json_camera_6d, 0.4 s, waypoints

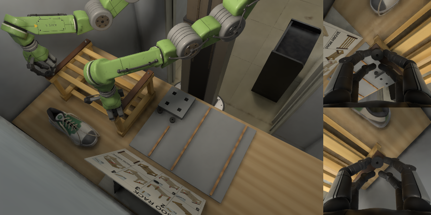R -516 -169 1054, 5 49 87, -99 11 -1, 23, tips 18 -19 147, 18 21 147, -18 10 144, -18 -12 144. L -180 16 932, 5 50 87, -24 -84 49, 23, tips 19 20 146, 18 -19 147, -18 -9 143, -18 11 143. Base. Camera 1024, -4 -49 -87
{"right": {"position": [-0.516, -0.169, 1.054], "rotation": [0.099, 0.863, -0.496, -0.994, 0.109, -0.008], "gripper": 0.023, "thumb": [0.018, -0.019, 0.147], "index": [0.018, 0.021, 0.147], "middle": [-0.018, 0.010, 0.144], "ring": [-0.018, -0.012, 0.144]}, "left": {"position": [-0.180, 0.016, 0.932], "rotation": [-0.970, 0.230, -0.080, -0.239, -0.838, 0.491], "gripper": 0.023, "thumb": [0.019, 0.020, 0.146], "index": [0.018, -0.019, 0.147], "middle": [-0.018, -0.009, 0.143], "ring": [-0.018, 0.011, 0.143]}, "base": [0.000, 0.000, 0.000]}

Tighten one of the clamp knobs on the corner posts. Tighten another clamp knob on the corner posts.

{"right": {"position": [-0.515, -0.172, 1.055], "rotation": [0.068, 0.866, -0.495, -0.997, 0.082, 0.006], "gripper": 0.008, "thumb": [0.019, -0.015, 0.146], "index": [0.017, 0.013, 0.145], "middle": [-0.018, 0.013, 0.145], "ring": [-0.018, -0.015, 0.145]}, "left": {"position": [-0.178, 0.016, 0.932], "rotation": [-0.975, 0.211, -0.064, -0.215, -0.844, 0.491], "gripper": 0.008, "thumb": [0.018, 0.013, 0.144], "index": [0.020, -0.008, 0.143], "middle": [-0.018, -0.009, 0.144], "ring": [-0.018, 0.011, 0.144]}, "base": [0.000, 0.000, 0.000]}
